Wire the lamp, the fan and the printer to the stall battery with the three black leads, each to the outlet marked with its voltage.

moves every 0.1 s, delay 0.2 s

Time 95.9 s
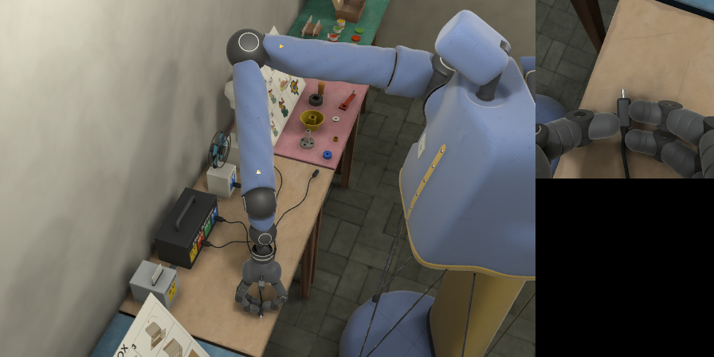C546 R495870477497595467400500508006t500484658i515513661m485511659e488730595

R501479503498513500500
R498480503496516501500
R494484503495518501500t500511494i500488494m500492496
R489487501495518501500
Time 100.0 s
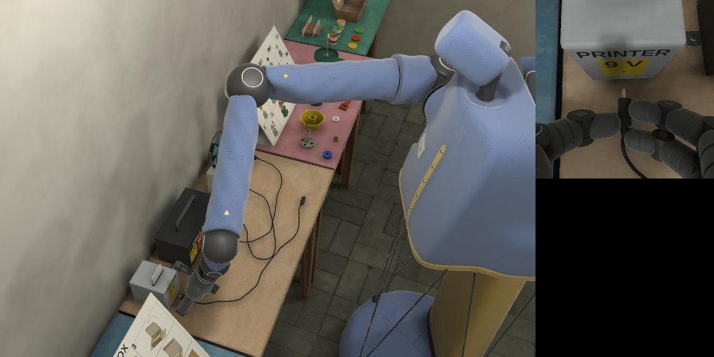C546 R444862480464592516543501590005t500485659i515513662m485511661e490733560

R495498503499499497500
R496498502499499497500
R496498502499498497500
R496498501
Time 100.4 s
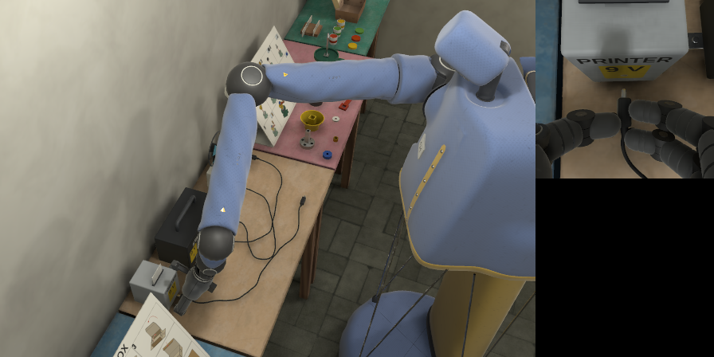C546 R442862480467593515542500591005t500485659i515513662m485511661e489733562

R496498501499499499500
R497499501
R497499502
R497499501
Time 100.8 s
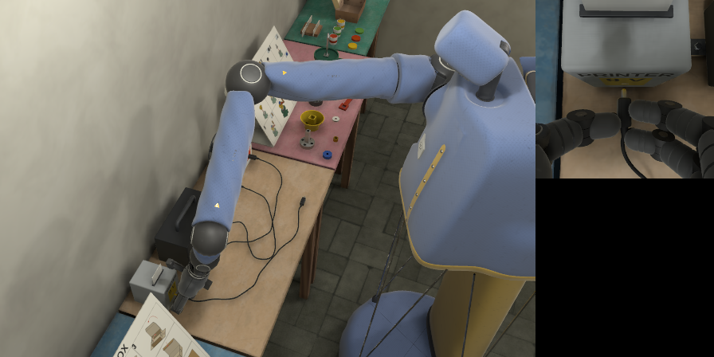C546 R440862481470594513540500591005t500485659i515513662m485511661e489733564

R497498501
R497499501
R495499502t500512493
R494499502t500513492i500486492m500490494
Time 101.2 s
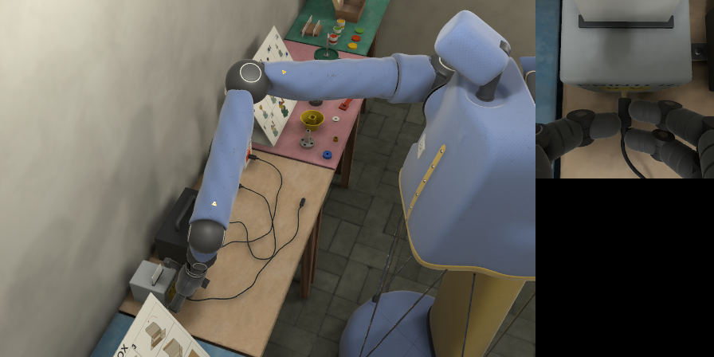C546 R439862482470595513540501592005t500485659i515513662m485511661e489733565

R494499502t500515491i500485491m500489493
R493499502i500484491m500488493
R493500502
R493500502
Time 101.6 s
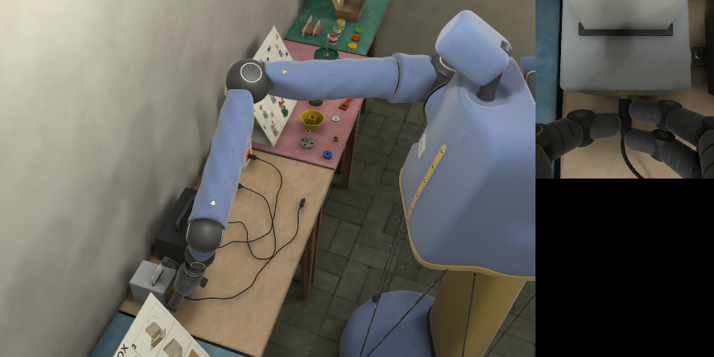C546 R438862482470595513540501592005t500485659i515513662m485511660e489733565

R494500502
hold
hold
R498499500i500484491
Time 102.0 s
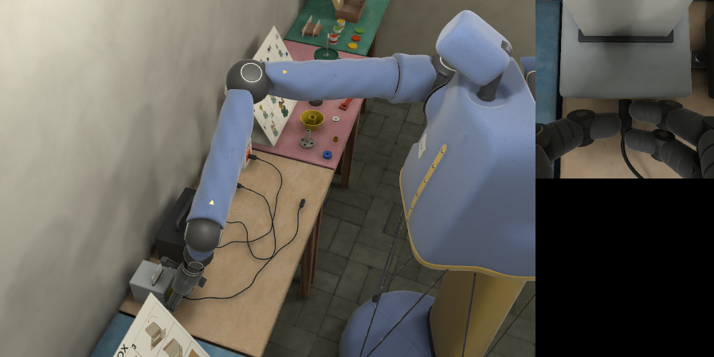C546 R437862483470595513540500592005t500485659i515513662m485511661e489734565

R501499500t500508494i500491493m500495495
R501499499t500497499i500502497m500505498
Rt500491500i500510498m500511499
Rt500489501i500511499m500513501
Rt500491501
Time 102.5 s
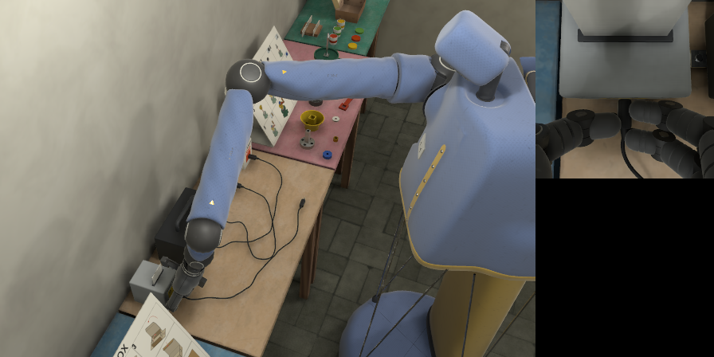C546 R437862483470595513540501591007t500484658i515514660m485513659e489733565

R502498500t500497500i500504500m500505501
R502497500m500501500
R504493498
R509487497500502501500
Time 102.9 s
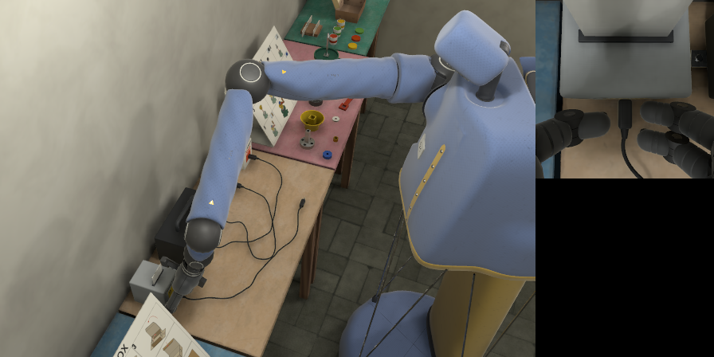C546 R437862483470595513540501591027t500474659i515524660m485524660e489733565

R518481496501507503500e504483489
R526480499503511505500e508472478
R534486511504514505500e510467477
R538493524504516505500e508473486
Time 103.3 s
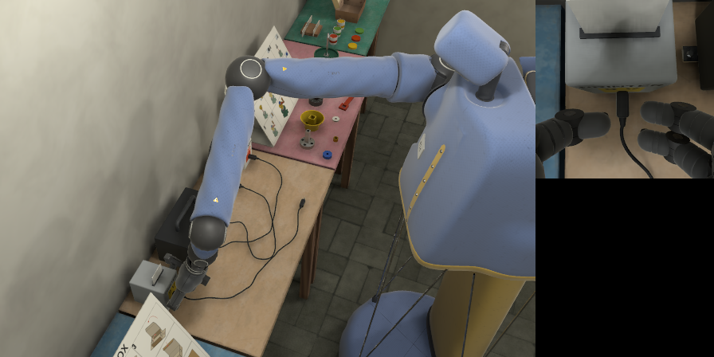C546 R442856482468594515546502589027t500475659i515524660m485524660e491725561

R538497534504517505500e507477491
R538500537504517504500e507479490
R538501537505517503500e509478487
R538501537505517503500e510479484
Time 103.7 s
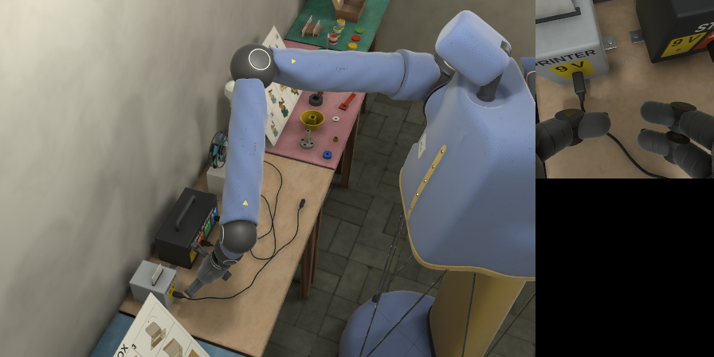C546 R457853493465590527565502576027t500475659i515524660m485524660e494713557

R538500537505517502500e512477482
R537500538504517502500e507485491
R537501538504517501500e500497504
R537502538503517500500e500496505
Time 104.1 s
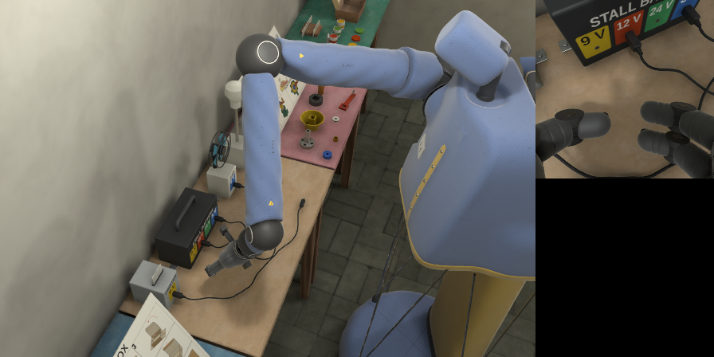C546 R471854508469587539580502560027t500475659i515524660m485524660e498705552

R537502539502517500500e503489504
R537501538501517499500e499493514
R537501538500517499500e493502528
R537502539499517498500e491506535
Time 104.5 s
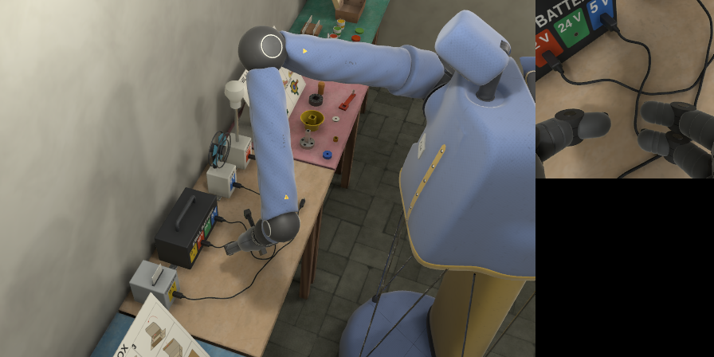C546 R487854525477585548592503539027t500475659i515524660m485524660e499700554

R537503539498517498500
R537503539498517498500
R536503539497517499500
R536502539497517499500e496506552
